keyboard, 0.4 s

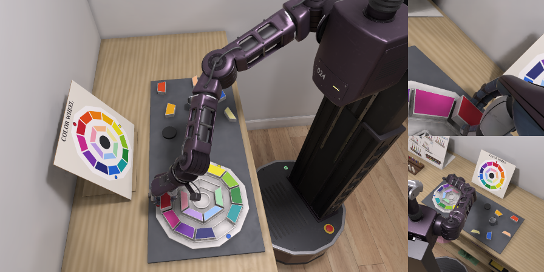R -129 845 382, 0 100 0, -99 0 -11, 27, tips 13 19 104, 20 59 105, 5 58 106, -9 35 47, -18 35 43. Base. Camera 893, -1 81 59, 100 2 0

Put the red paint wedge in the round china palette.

> f10 x15
